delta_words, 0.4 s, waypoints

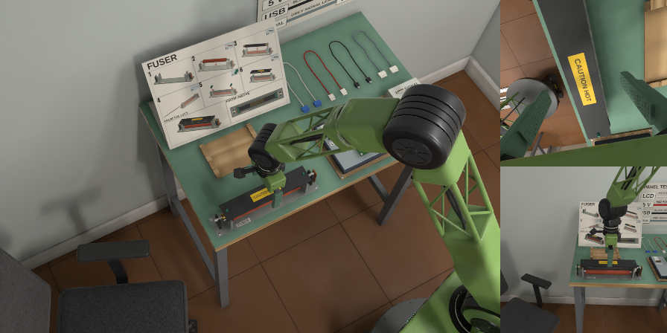R 79 1565 730, 0 100 0, -47 0 88, 104. Camera 1680, 2 89 45, 100 -2 0

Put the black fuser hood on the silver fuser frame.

R up 64 tipaway 0
